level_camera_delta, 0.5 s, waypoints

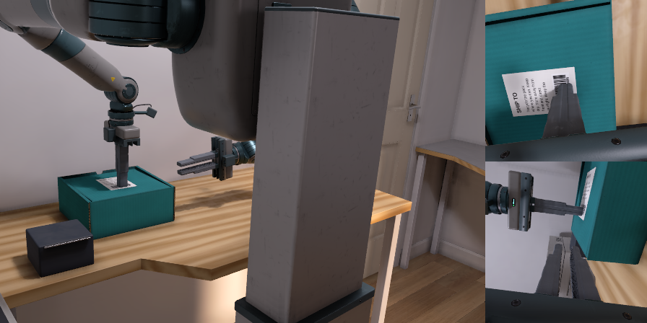R -150 396 1290, -78 9 -63, 7 100 5, 14. L -310 431 1235, 0 100 0, 63 0 -78, 0. Base. Camera 547, 2 27 96, 100 -6 0

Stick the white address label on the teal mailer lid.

R500500500500500500500 L499495500500500500520 B500500500
